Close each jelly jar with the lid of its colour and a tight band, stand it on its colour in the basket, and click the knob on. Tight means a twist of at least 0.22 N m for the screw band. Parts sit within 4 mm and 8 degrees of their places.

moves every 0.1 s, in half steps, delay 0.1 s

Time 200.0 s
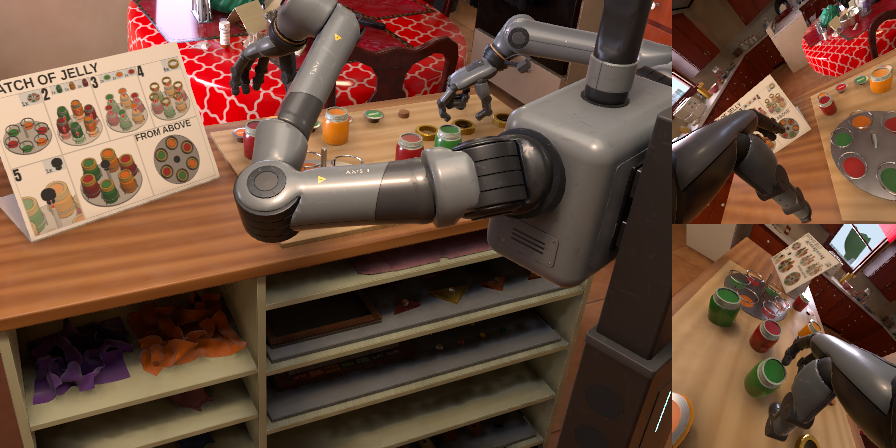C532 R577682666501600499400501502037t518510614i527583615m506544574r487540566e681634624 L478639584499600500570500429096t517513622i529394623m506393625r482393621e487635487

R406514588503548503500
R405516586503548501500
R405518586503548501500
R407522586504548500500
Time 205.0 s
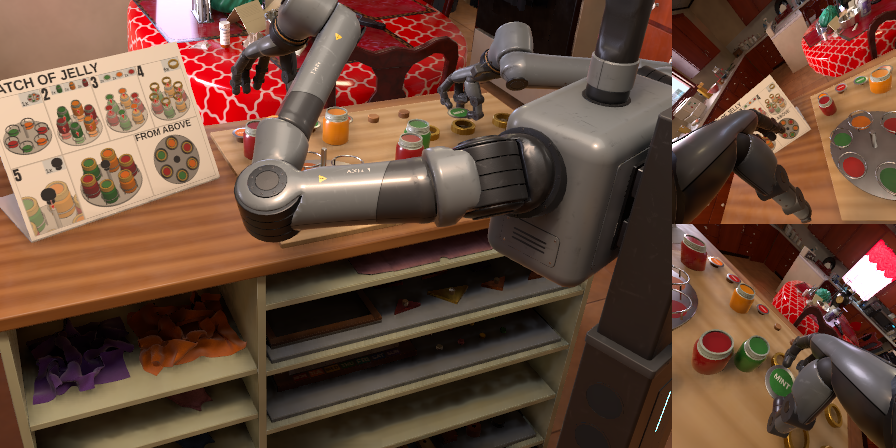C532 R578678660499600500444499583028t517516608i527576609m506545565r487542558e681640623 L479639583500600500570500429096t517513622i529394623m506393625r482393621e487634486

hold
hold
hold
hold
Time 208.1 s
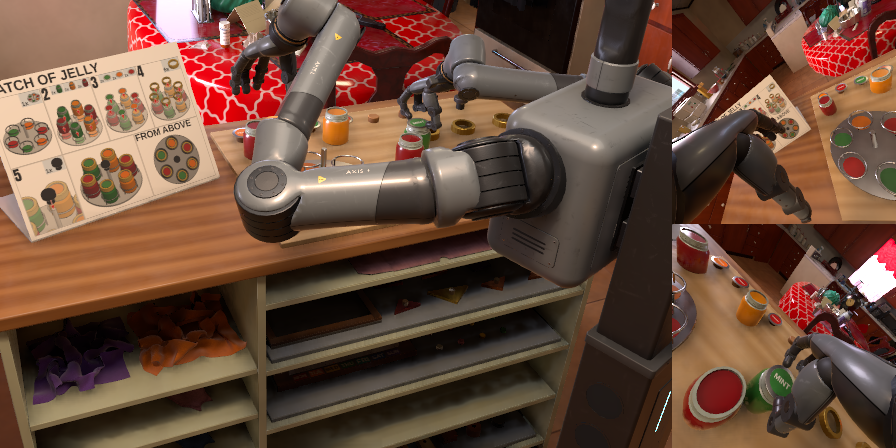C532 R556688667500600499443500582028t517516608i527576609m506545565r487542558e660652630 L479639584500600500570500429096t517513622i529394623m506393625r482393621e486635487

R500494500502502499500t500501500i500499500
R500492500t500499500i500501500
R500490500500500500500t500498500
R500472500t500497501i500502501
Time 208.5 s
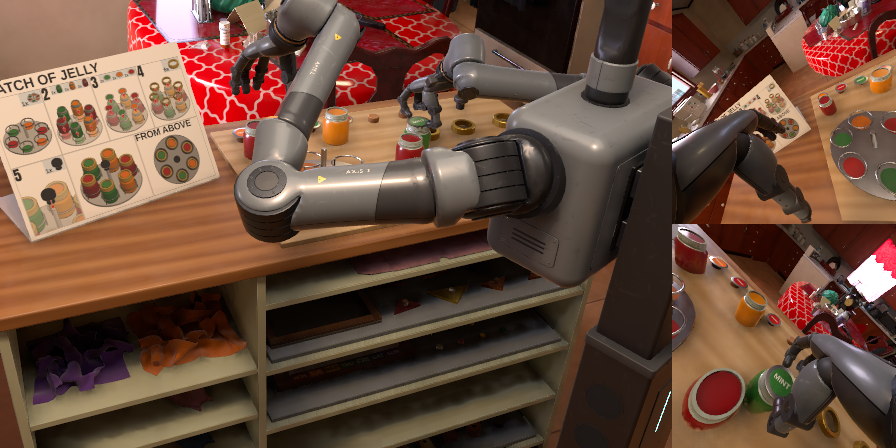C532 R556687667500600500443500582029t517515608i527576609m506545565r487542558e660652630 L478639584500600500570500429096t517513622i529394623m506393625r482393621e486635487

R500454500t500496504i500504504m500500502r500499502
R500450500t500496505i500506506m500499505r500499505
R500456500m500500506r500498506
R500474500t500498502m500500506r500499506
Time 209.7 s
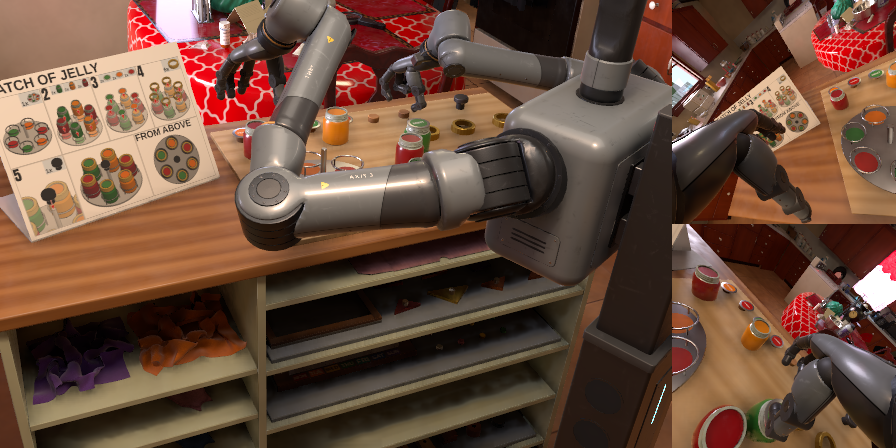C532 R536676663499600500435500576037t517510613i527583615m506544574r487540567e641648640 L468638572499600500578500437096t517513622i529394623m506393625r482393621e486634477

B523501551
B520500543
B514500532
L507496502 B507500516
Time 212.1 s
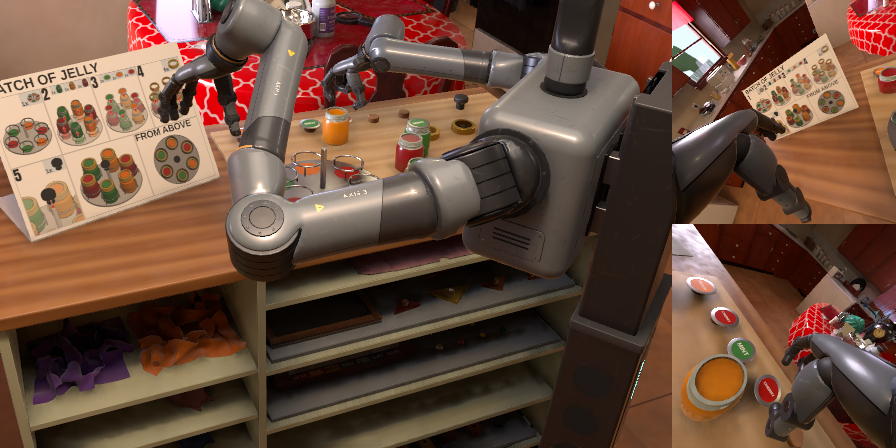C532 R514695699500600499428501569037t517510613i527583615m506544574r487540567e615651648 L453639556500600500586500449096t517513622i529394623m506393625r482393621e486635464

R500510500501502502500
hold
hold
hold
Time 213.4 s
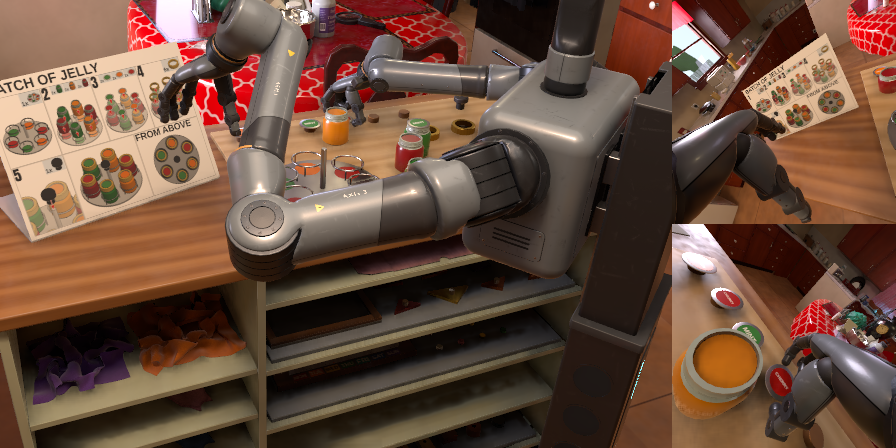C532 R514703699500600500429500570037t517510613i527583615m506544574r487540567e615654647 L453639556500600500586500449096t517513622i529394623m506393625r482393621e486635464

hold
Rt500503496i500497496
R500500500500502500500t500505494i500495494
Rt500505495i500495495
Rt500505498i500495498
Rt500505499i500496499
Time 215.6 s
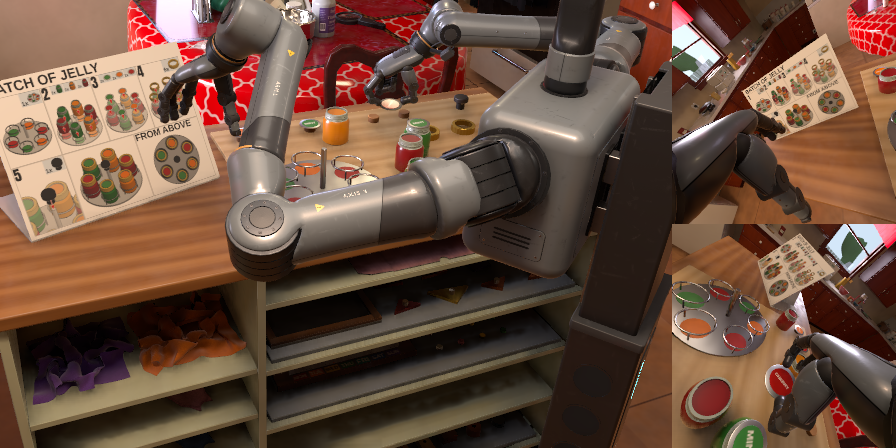C532 R540676661499600501400500494026t517517607i527576609m506544566r487541559e649627643 L453639556500600500586500449096t517513622i529394623m506393625r482393621e486634464

R550514435497446497500
R531520458497458497500
R514512482497480499500
hold
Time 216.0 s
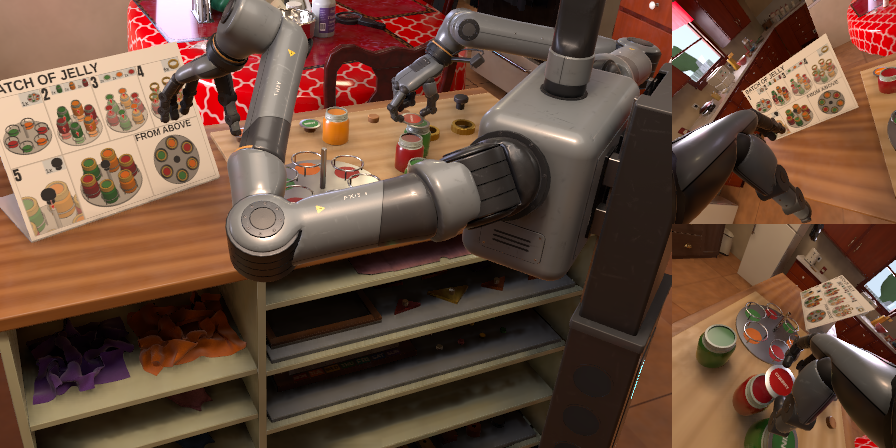C532 R549678649499600500408500461026t517517607i527576609m506544566r487541559e656637638 L453639556500600500586500449096t517513622i529394623m506393625r482393621e486635464

hold
hold
R500500500
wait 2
R501522497
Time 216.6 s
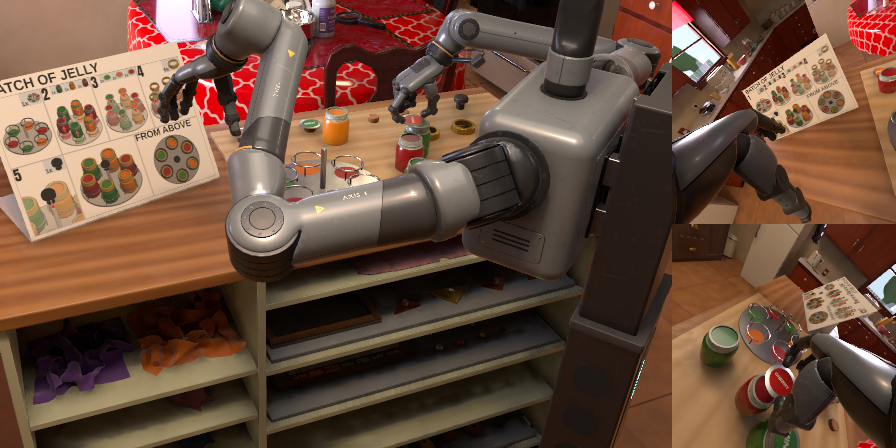C532 R549678649500600500408500461026t517517607i527576609m506544566r487541559e656637638 L453639556500600500586500449096t517513622i529394623m506393625r482393621e486635464

R500542496
R500542496
R500532500502500499500
R500522500
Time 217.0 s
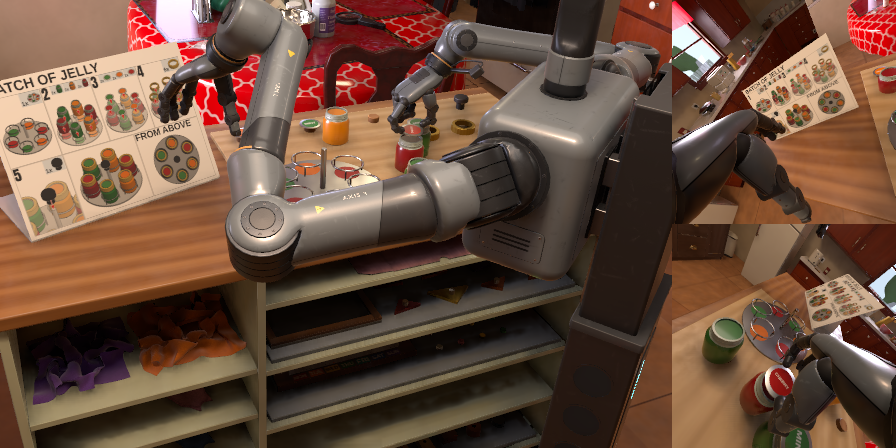C532 R550686648500600500408500461026t517517607i527576609m506544566r487541559e657639637 L453639556500600500586500449096t517513622i529394623m506393625r482393621e486635464

R500514500
hold
R502504499
hold
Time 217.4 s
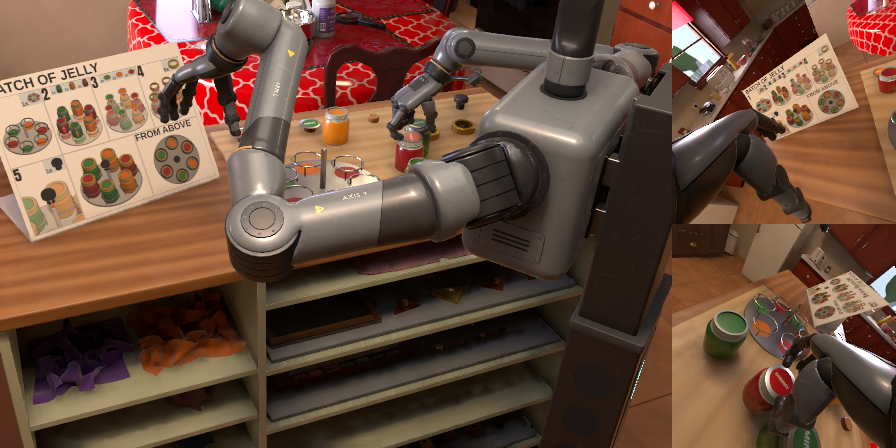C532 R549688648500600500408500461026t517517607i527576609m506544566r487541559e657639637 L453639556500600500586500449096t517513622i529394623m506393625r482393621e486635464

R500502500
Rm500500499r500501499e498494501
R500498500t501501501i500498501m500500501r500500501
R500496500t500497504i500503504m500500506r500499505
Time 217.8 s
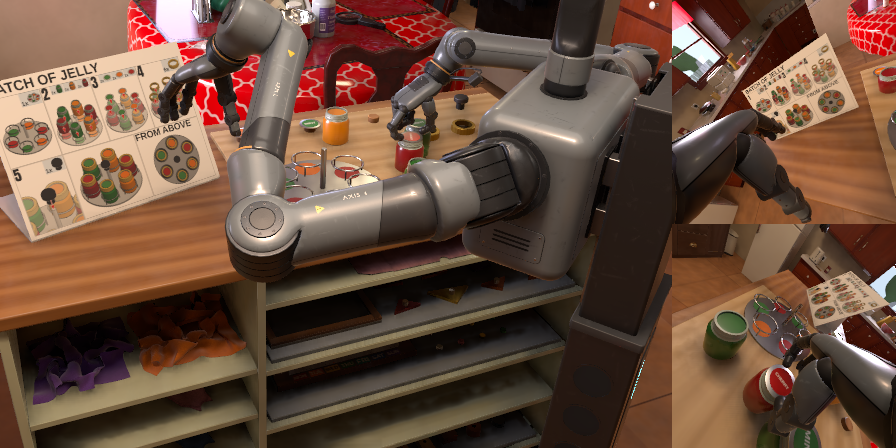C532 R550688648500600500408500461027t517517608i527576609m506544565r487542558e656638637 L453639556500600500586500449096t517513622i529394623m506393625r482393621e486634464

R500494500500502500500t500493506i500506506r500498507
R498490501i501507505m500500506r500499506
R485470506500508500500m500500505r500500504
R467452515500516500500
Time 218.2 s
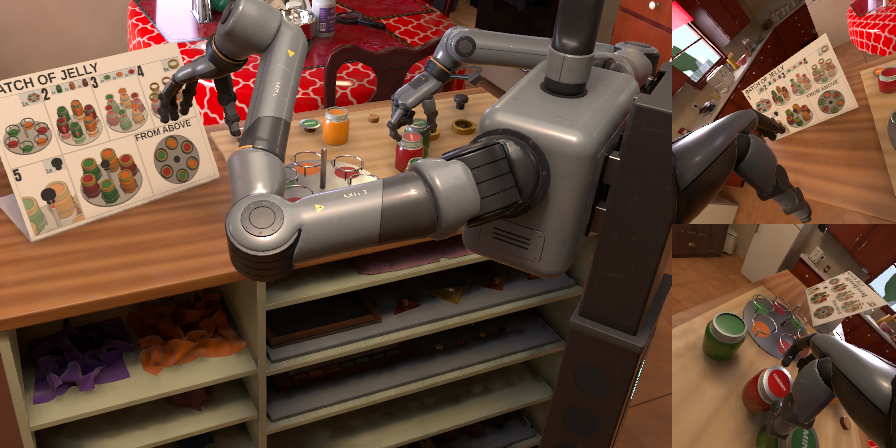C532 R549686649500600500407500462036t517511613i527582615m506544572r487540565e656637638 L453639556500600500586500449096t517513622i529394623m506393625r482393621e486634464

R438462528500524500500
R413482542500530500500
R400496552501534502500e418520538
R394504552501536502500e407560530
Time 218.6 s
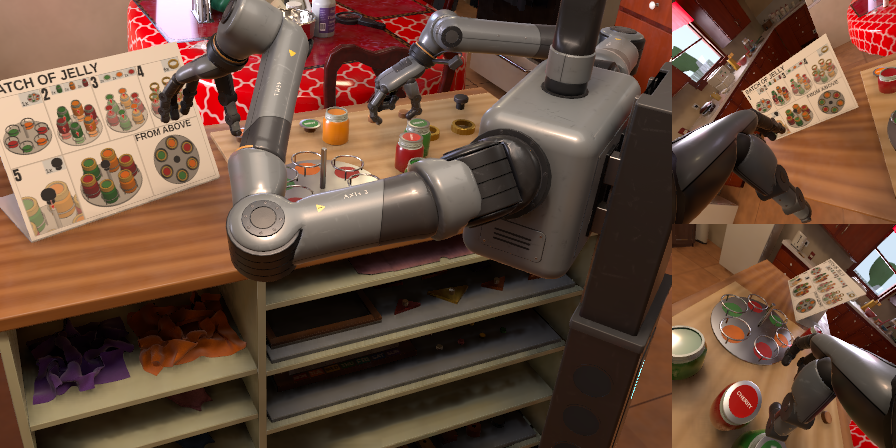C532 R534679656501600500402501481037t517510614i527582616m506544575r487540567e642635646 L453639556500600500586500449096t517513622i529394623m506393625r482393621e486635464

R392508548501536502500
R392508548503536501500
R392508548503536501500
R390508549503536501500
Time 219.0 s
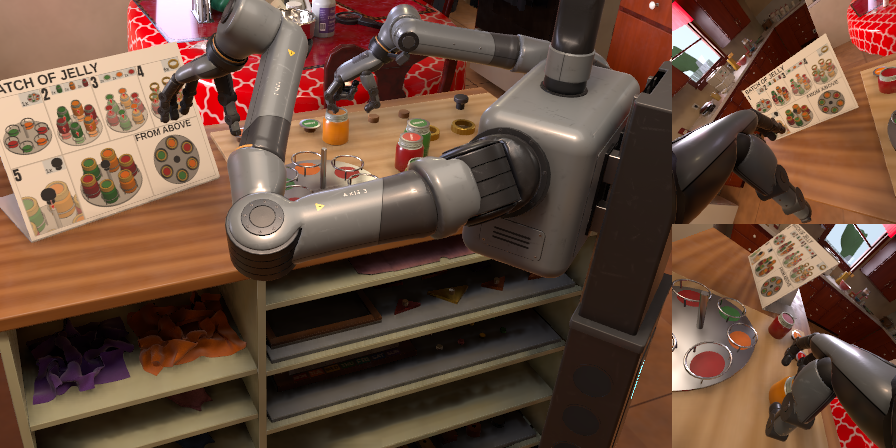C532 R511681667501600499400501508037t517510614i527582616m506544575r487540567e619645650 L453639556500600500586500449096t517513622i529394623m506393625r482393621e486634464

R390510549503536501500
R390514549503536503500
R398528546503536503500
R410546539503536501500
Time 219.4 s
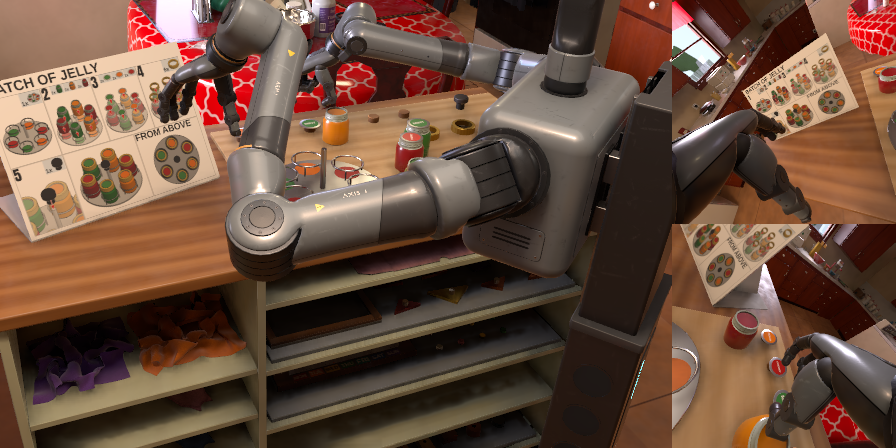C532 R487683678501600499406501535037t517510614i527582616m506544575r487540567e593649646 L453639556500600499586500449096t517513622i529394623m506393625r482393621e486634464

R436556527503536501500
R466558513503534501500
R489542504503524503500
R498518501
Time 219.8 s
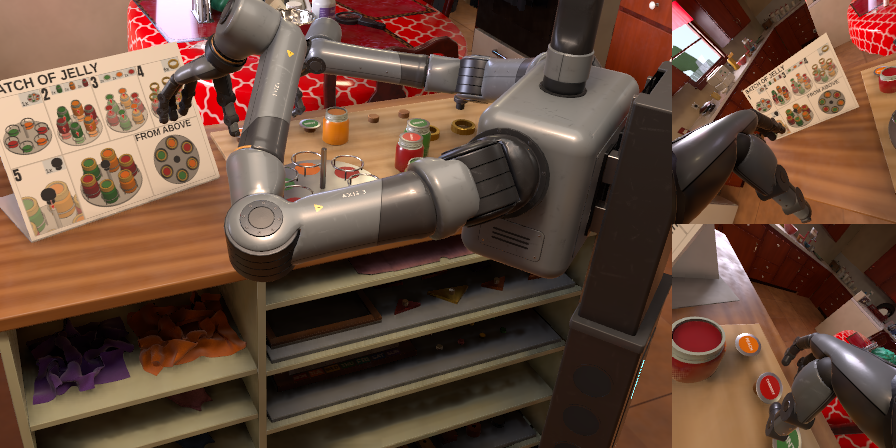C532 R475695683501600499418501558037t517510614i527583616m506544575r487540567e581652640 L453639556500600500586500449096t517513622i529394623m506393625r482393621e486634464

hold
R500500500502500499500
hold
hold
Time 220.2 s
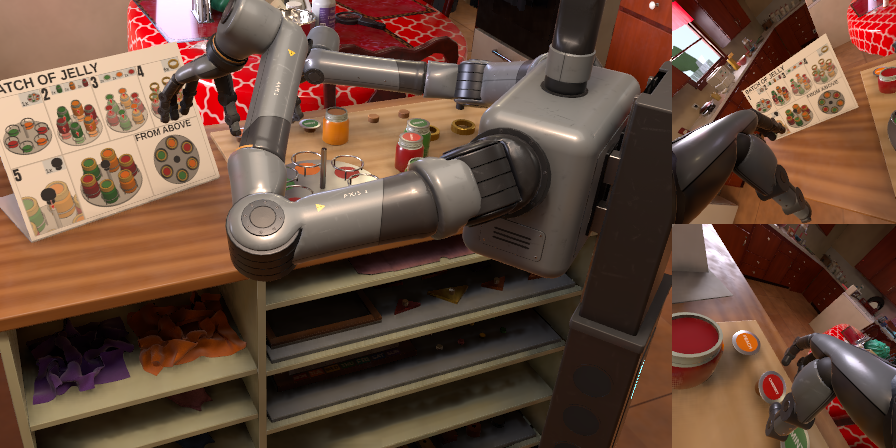C532 R475696684500600500419500559037t517510614i527583616m506544575r487540567e581652640 L453639556500600500586500449096t517513622i529394623m506393625r482393621e486634464

hold
R501508504
R501516508
R498524505
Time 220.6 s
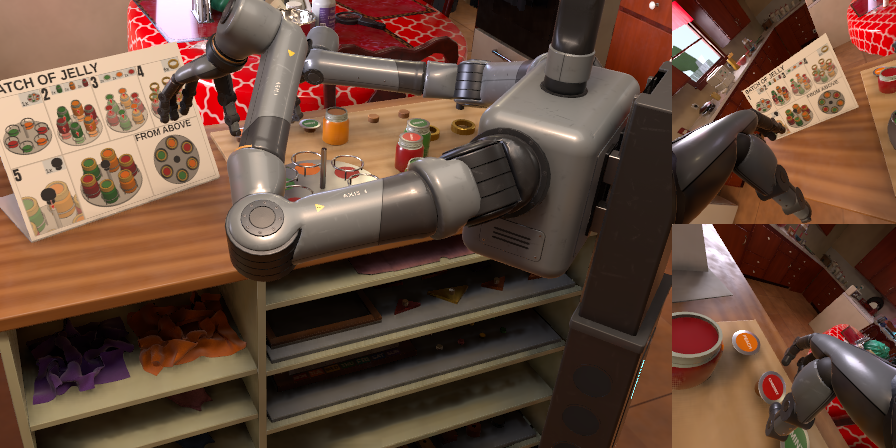C532 R476697684500600500420500559037t517510614i527583616m506544575r487540567e580653640 L453639556500600500586500449096t517513622i529394623m506393625r482393621e486634464

R498528501
R500526500
R503520501
R502510499
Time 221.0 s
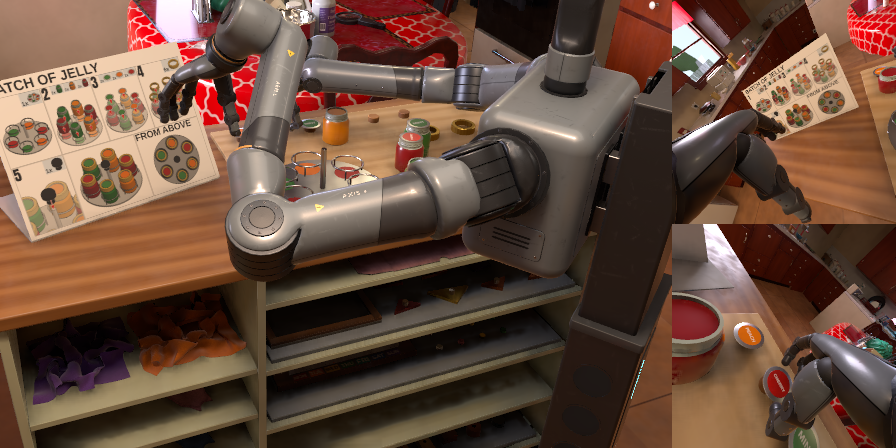C532 R475702685500600500420500559037t517510614i527583616m506544575r487540567e580654639 L453639556500600500586500449096t517513622i529394623m506393625r482393621e486634464

hold
hold
R500500500t500505494i500495493
R500500500498502501500
Rt500504495i500496495
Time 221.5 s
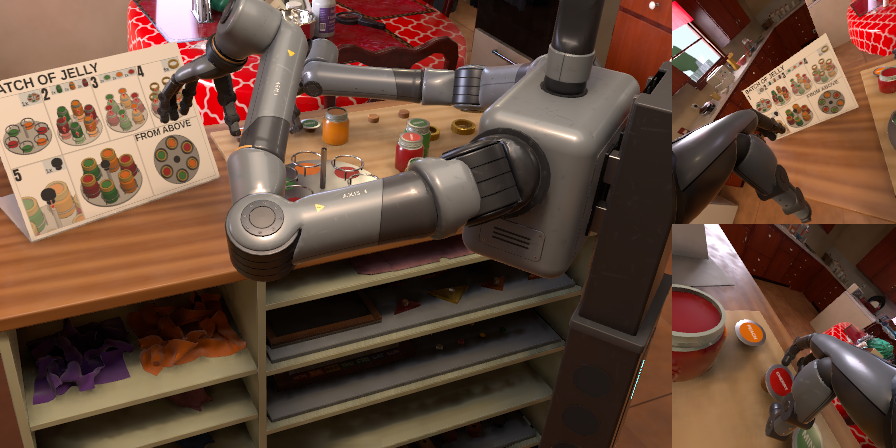C532 R475703685500600500420500559035t517511613i527581614m506544575r487540567e580654639 L453639556500600500586500449096t517513622i529394623m506393625r482393621e486634464

Rt500504498i499496499
Rt500505499i499495500
Rt500501500i500499500
R500500500t501503500i500498499m500500498r500500499
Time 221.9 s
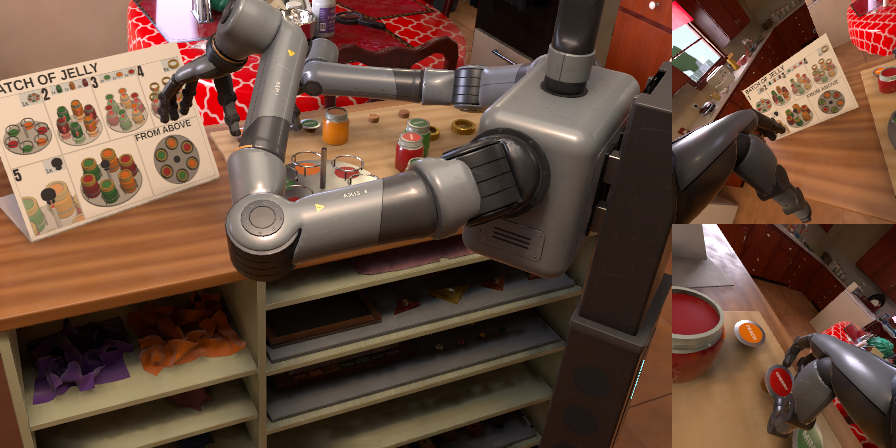C532 R475703685500600499420500560028t517516608i527576609m506544575r487540567e580654638 L453639556500600500586500449096t517513622i529394623m506393625r482393621e486634464

Rt501504500i500497499m500500497r500500497
R500496500t501505499i500496499
R499488498m500500497r500500497
R497460493500498500500i500495499m500500497r500500497
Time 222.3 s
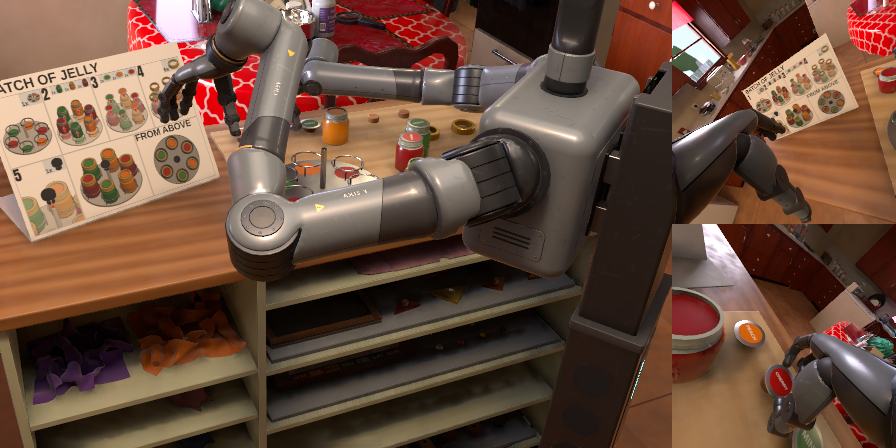C532 R475703685500600499420500560027t517516608i527576609m506544573r487540564e580654639 L453639556500600500586500449096t517513622i529394623m506393625r482393621e486634464

R493432481500494500500m500500497r500500497
R484418455500490500500e504474516
R474420427500488500500m500500497r500500497
R469432409500486500500
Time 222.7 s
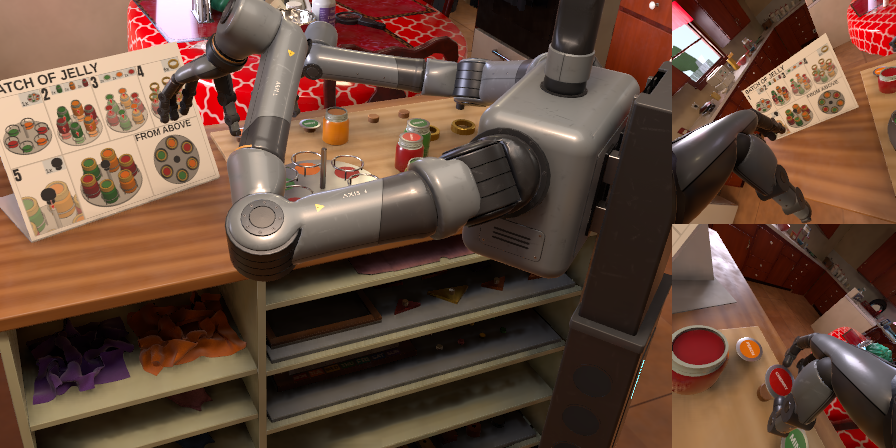C532 R473690680500600500417500556027t517517608i527576609m506544569r487540561e580651641 L453639556500600500586500449096t517513622i529394623m506393625r482393621e486635464

R464446402499486498500
R471470419499488498500m500500498r500501499
R479486440500488500500
R490498468
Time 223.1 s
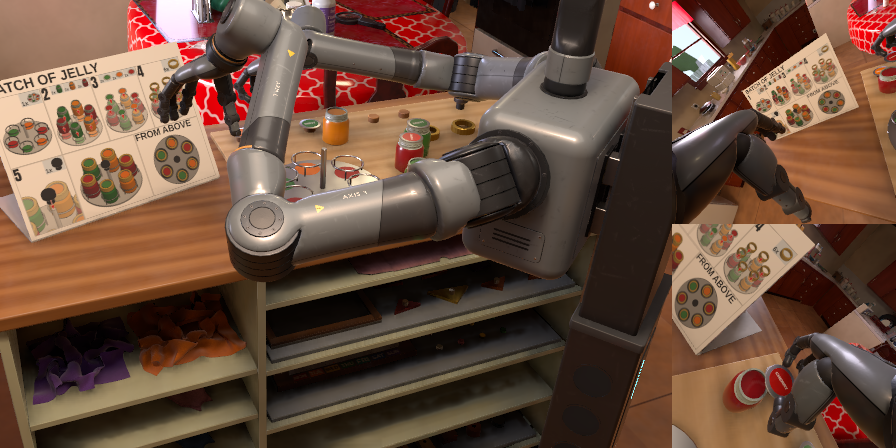C532 R466678659500600500412500547027t517517608i527576609m506544566r487541559e576649639 L453639556500600500586500449096t517513622i529394623m506393625r482393621e486635464

R496498491
hold
hold
hold
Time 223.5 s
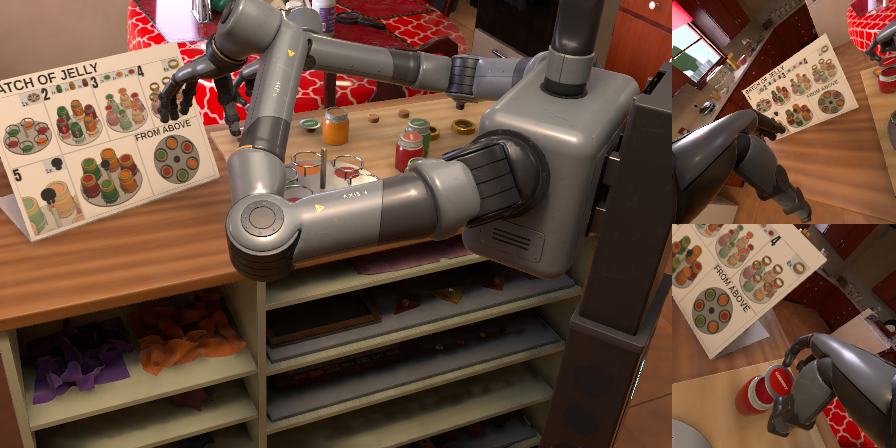C532 R465678656500600500411500545027t517517608i527576609m506544566r487541558e576649639 L453639556500600500586500449096t517513622i529394623m506393625r482393621e486635464

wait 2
R502522499
R502542499
R500544500
R500532500
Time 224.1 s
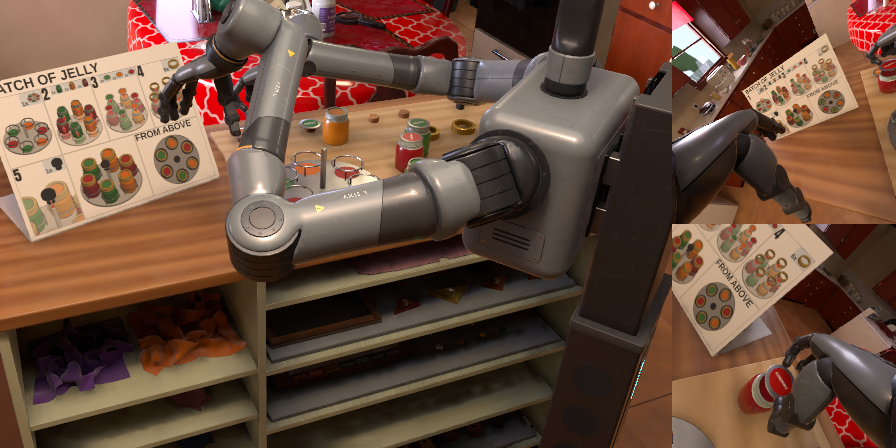C532 R465684656500600500411500545027t517517608i527576609m506544566r487541558e576652638 L453639556500600500586500449096t517513622i529394623m506393625r482393621e486635464

R499524498
R502514499
R500506500
hold
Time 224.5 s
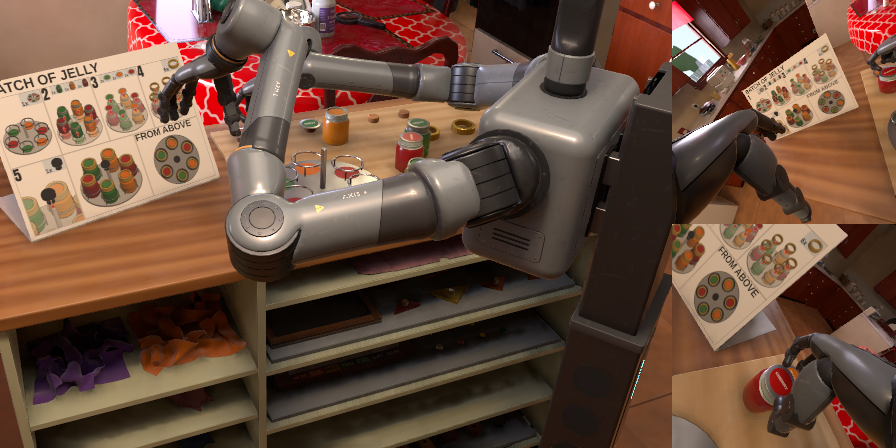C532 R465688656500600500411500545027t517517608i527576609m506544566r487541558e577653638 L453639556500600500586500449096t517513622i529394623m506393625r482393621e486635464

hold
R500498500t501503499i500496499r500501500
R500494500t500501500i500499500r500501500
R500492500500502500500t500499500i500501500r500499500
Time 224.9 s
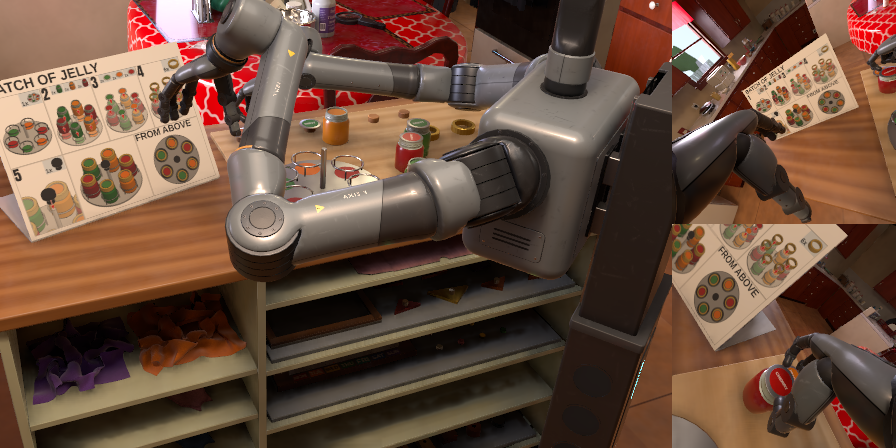C532 R465688656500600500411500545027t517517608i527576609m506544566r487542558e577653638 L453639556500600500586500449096t517513622i529394623m506393625r482393621e486635464

R500488504t500498500r500499500
R491474521500500500500t500497500i500503501
R481466540500498500500t500494505i500506506m500500504r500499503
R468494560m500500506r500499506
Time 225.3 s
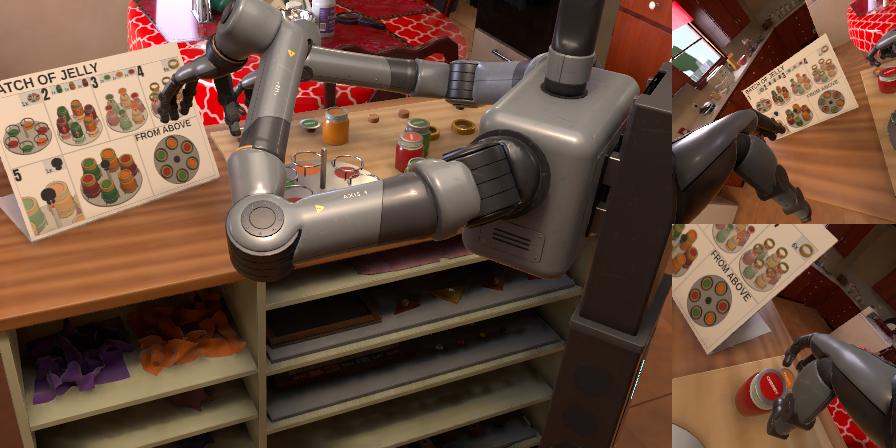C532 R463683660500600500411500546032t517513609i527580611m506544566r487541559e574650637 L453639556500600500586500449096t517513622i529394623m506393625r482393621e486635464

R459534576500496500500t500497504m500500506e443460475
R465556570t500499502m500500505r500500505
R478560547503498501500
R491548521m500500502r500500502
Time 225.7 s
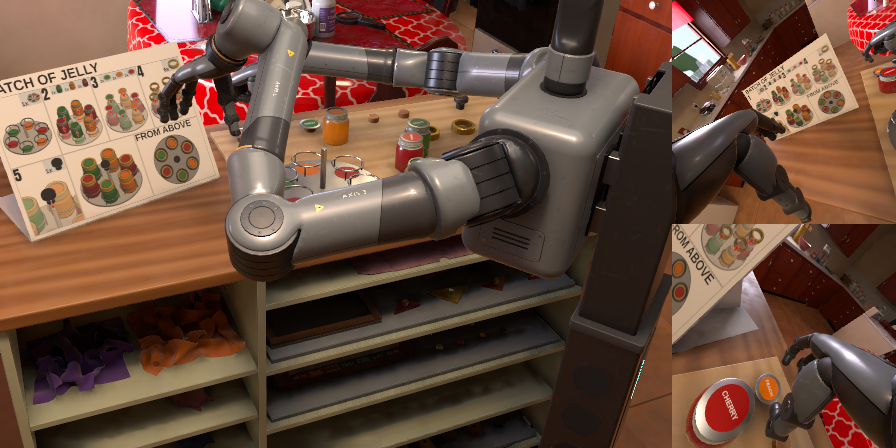C532 R456693674501600499410501543037t517510613i527583615m506544573r487540566e561643630 L453639556500600500586500449096t517513622i529394623m506393625r482393621e486634464

R498520507
R501504502m500500501
R500502500
hold
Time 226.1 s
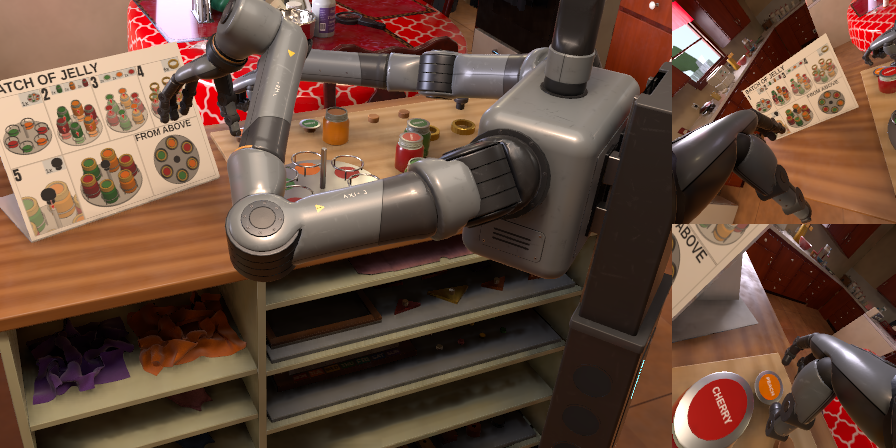C532 R456696675500600500410500543037t517510614i527583615m506544575r487540566e560644628 L453639556500600500586500449096t517513622i529394623m506393625r482393621e486634464

hold
hold
hold
R501520497
R499540498
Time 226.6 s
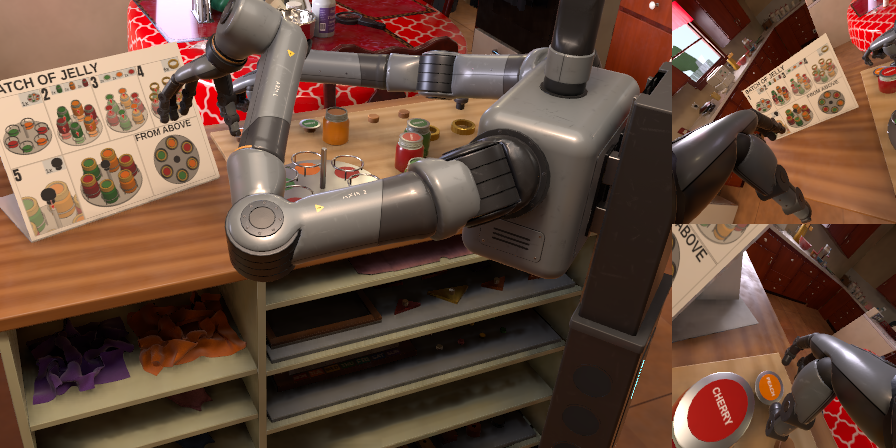C532 R455696675500600500410500543037t517510614i527583615m506544575r487540566e559644628 L453639556500600500586500449096t517513622i529394623m506393625r482393621e486634464

R499538498
R499522498500498500500
hold
R501500502
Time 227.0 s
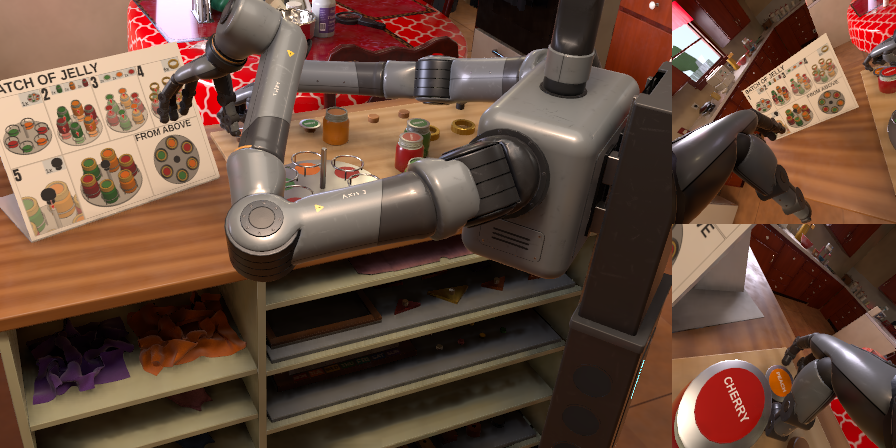C532 R455703675500600500410500543037t517510614i527583615m506544575r487540566e558645626 L453639556500600500586500449096t517513622i529394623m506393625r482393621e486635464

R500500500
hold
hold
hold
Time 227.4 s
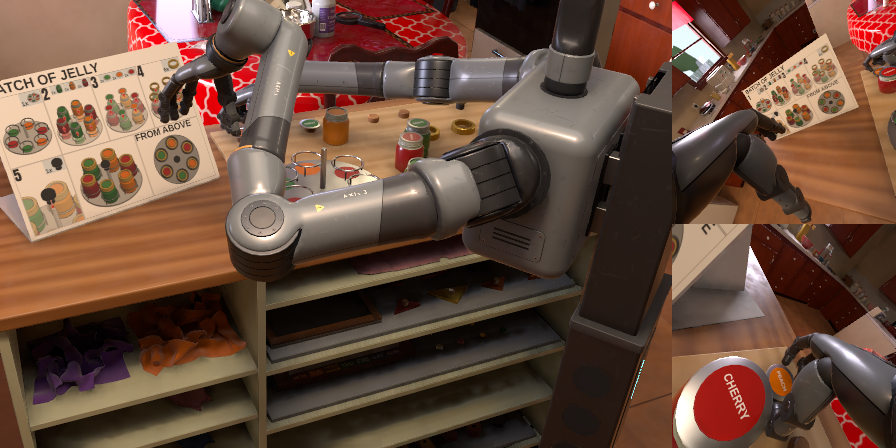C532 R455703675500600500410500543037t517510614i527583615m506544575r487540566e558645625 L453639556500600500586500449096t517513622i529394623m506393625r482393621e486635464

R500498500500502500500t501505494i500495494
hold
R500500500500502500500t500504495i500495495
Rt500504498i500496498
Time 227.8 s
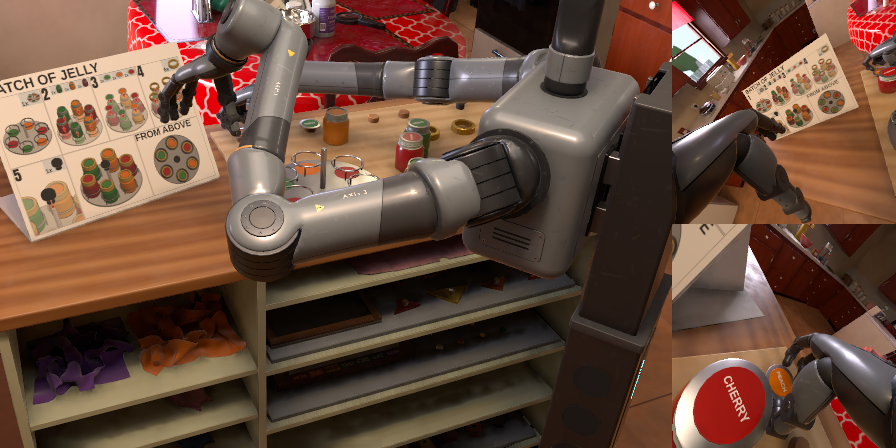C532 R455703675500600500410500544030t518515608i527578610m506544575r487540566e557645625 L453639556500600500586500449096t517513622i529394623m506393625r482393621e486634464

Rt500505500i500496500
Rt500501500i500499500
Rt500503500i500498500m500500499r500500499
R500500500t500504499i500496499m500500497r500500497
R500496500
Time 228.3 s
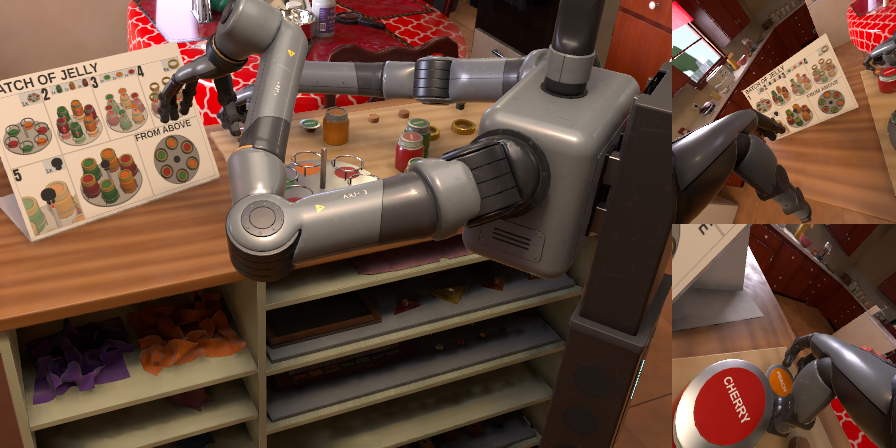C532 R455703675500600500410500544028t517516608i527576609m506544574r487540566e557645625 L453639556500600500586500449096t517513622i529394623m506393625r482393621e486635464

R504490500i500495499m500500497r500500497
R522468500500504500500t501504499m500500497r500500497
R542444503500508500500m500500497r500500497
R576436507498512501500e595530562
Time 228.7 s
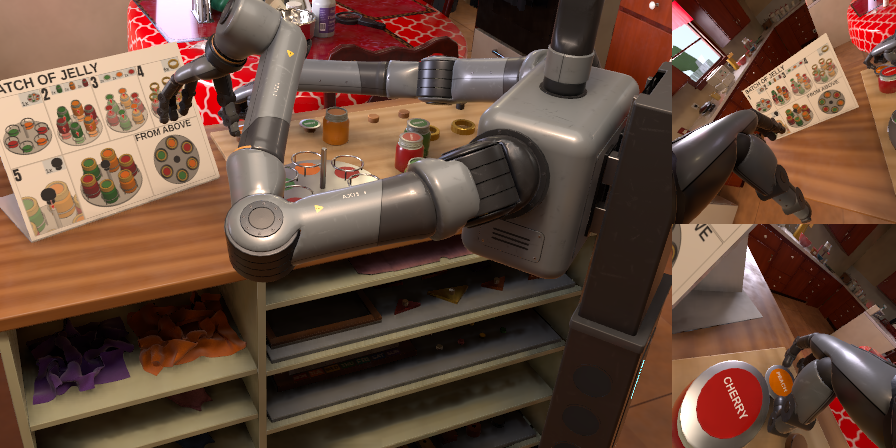C532 R458698675500600500411500546027t517517608i527576609m506544570r487540562e566648633 L453639556500600500586500449096t517513622i529394623m506393625r482393621e486635464

R604438509498516501500t500504499m500500497r500501498
R622440510498516501500
R626444509497516499500
R628450510499516498500m500501498r500501498
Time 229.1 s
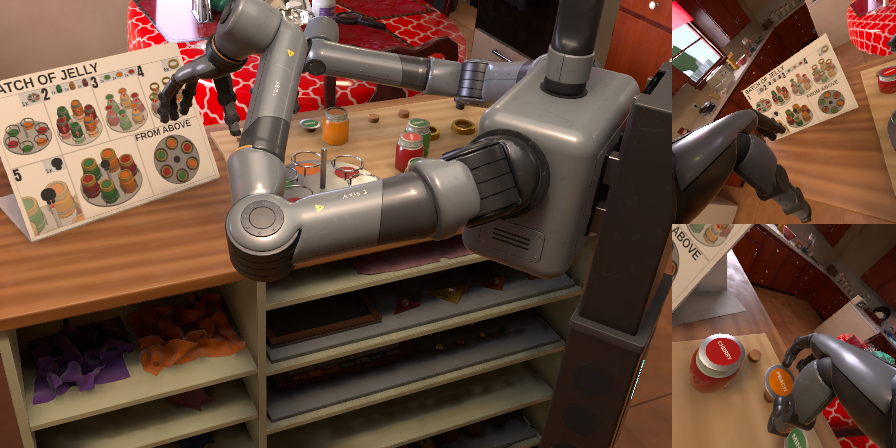C532 R481685677499600500417499556027t517517608i527576609m506544567r487541559e592653645 L453639556500600500586500449096t517513622i529394623m506393625r482393621e486635464

R624456510499516498500
R605474506497516499500
R581494505497516499500
R546504503
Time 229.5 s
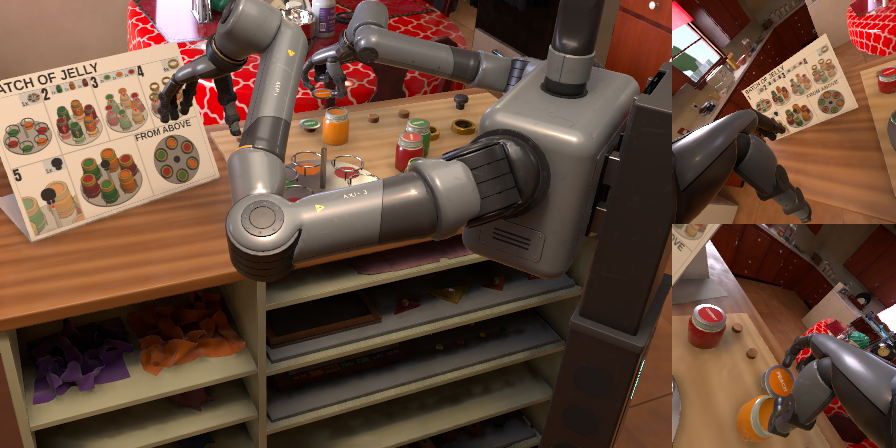C532 R506678678499600500424499565027t517517608i527576609m506545565r487542558e614652648 L454639556500600500586500449096t517513622i529394623m506393625r482393621e486635464

R516504502499504496500
hold
R499500498
hold
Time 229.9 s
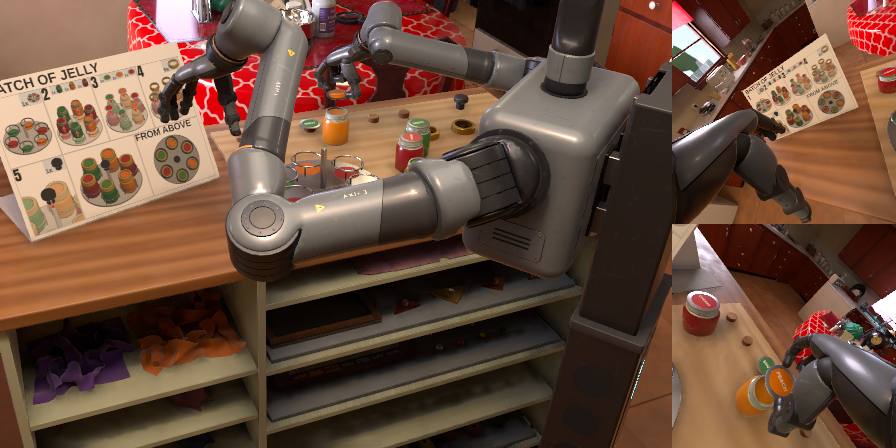C532 R509678679500600500427500568027t517517608i527576609m506545565r487542558e615652648 L453639556500600500586500449096t517513622i529394623m506393625r482393621e486635464

hold
hold
hold
R500522500
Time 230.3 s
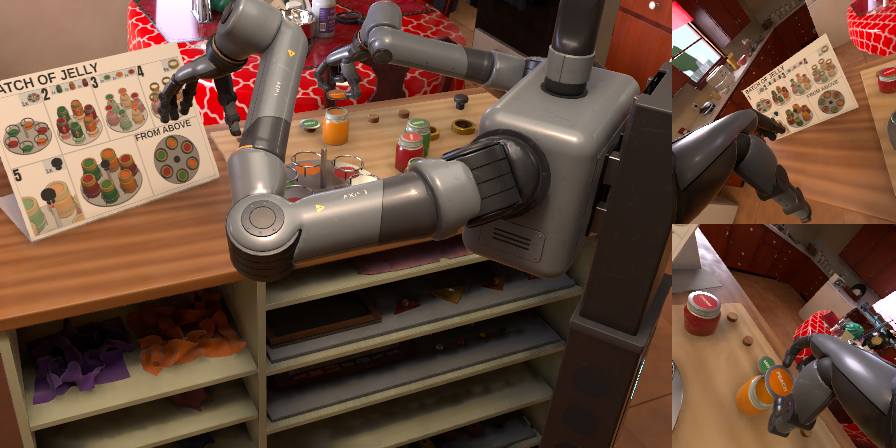C532 R510678679500600500427500568027t517517608i527576609m506545565r487542558e615652648 L453639556500600500586500449096t517513622i529394623m506393625r482393621e486635464

R500542500
R500544500
R500534500501500502500e507506497
R500522500
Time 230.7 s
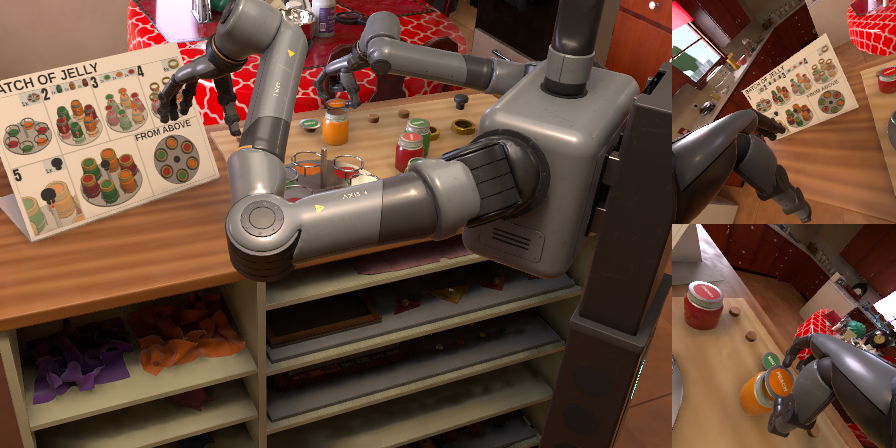C532 R509686679500600500426500568027t517517608i527576609m506545565r487542558e616654647 L453639556500600500586500449096t517513622i529394623m506393625r482393621e486635464

R500512500
R502506499
R502504499
R500504500
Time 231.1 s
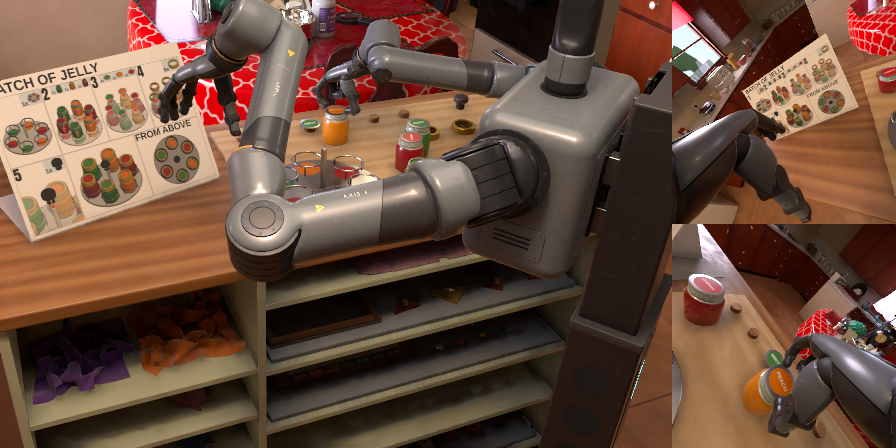C532 R510688679499600500427500568027t517517608i527576609m506545565r487542558e616655646 L453639556500600500586500449096t517513622i529394623m506393625r482393621e486635464

hold
hold
R500498500t501502501i500498501m500499502r500500502
R500496500499502498500t500498504i500502504m500499506r500499505
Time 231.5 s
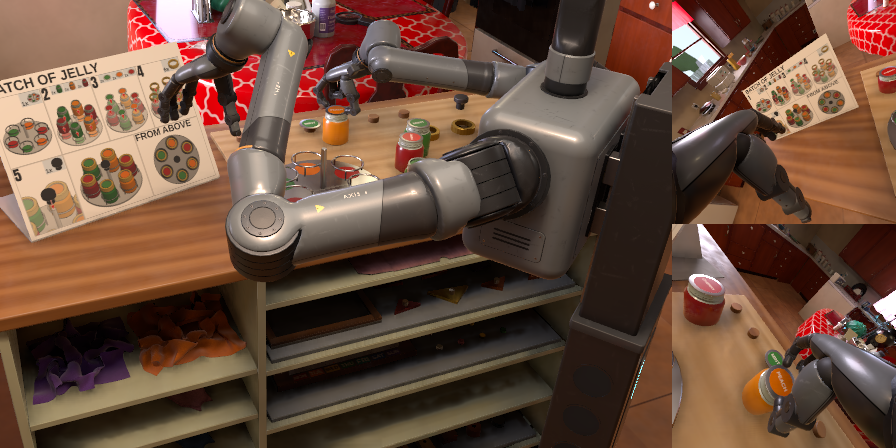C532 R510688679499600500427499568027t517517608i527576609m506545565r487542558e617655646 L453639556500600500586500449096t517513622i529394623m506393625r482393621e486635464

R500494500t500494505i500505504m500499508r500498508
R500490500500498500500t500493504i501507505m500500507
R496472501501482502500i500504502r500500504
R491460505500464500500t500498501i500502501r500500502
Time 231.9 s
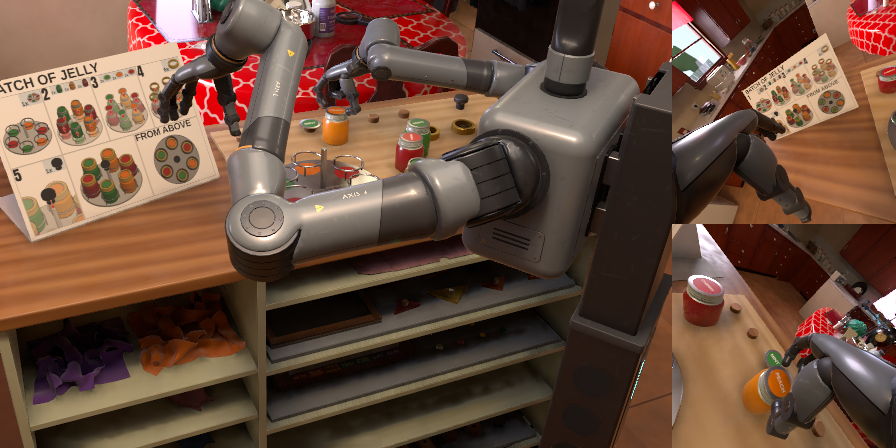C532 R509686679500600500425500566035t517511613i527582615m506544574r487540565e616653647 L453639556500600500586500449096t517513622i529394623m506393625r482393621e486635464

R479474519499440498500
R464498529499418498500
R456514536500410500500
R454524535498412501500
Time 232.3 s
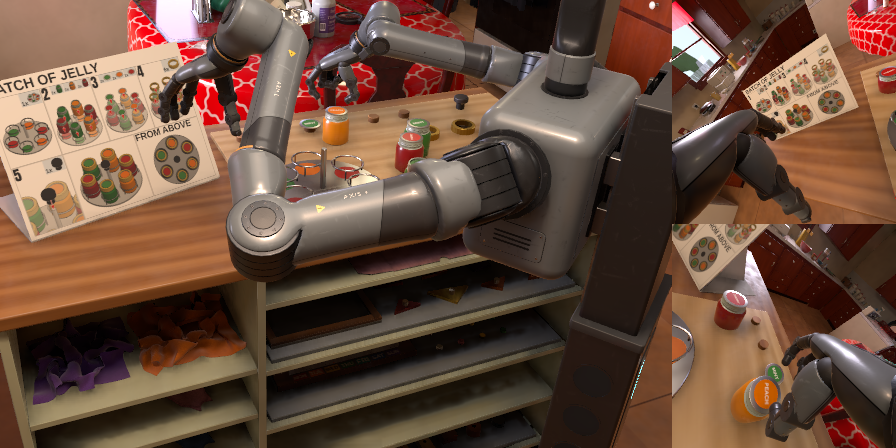C532 R505682682501600500405501530037t517510613i527582615m506544575r487540567e612649649 L454639556500600500586500449096t517513622i529394623m506393625r482393621e486635464

R457534532498426501500
R461540526501444502500
R470546518503466501500
R483548511
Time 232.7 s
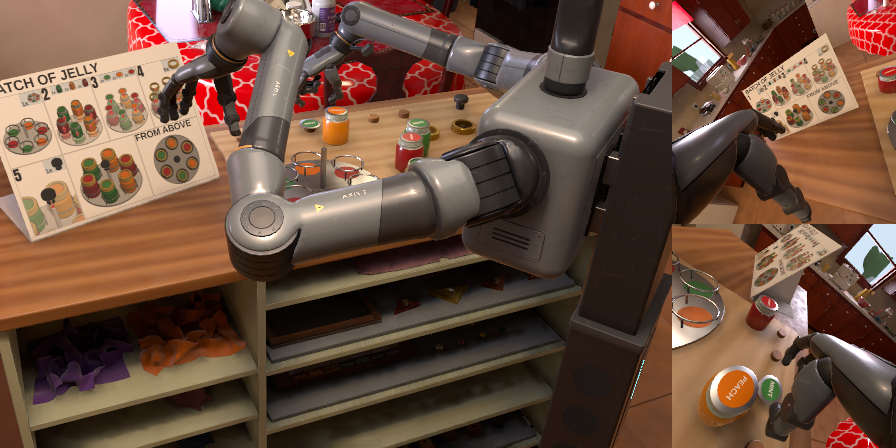C532 R495689689500600499403500475037t517510614i527583615m506544575r487540567e590646647 L453639556500600500586500449096t517513622i529394623m506393625r482393621e486635464

R494534507502498499500
R500512504
hold
hold
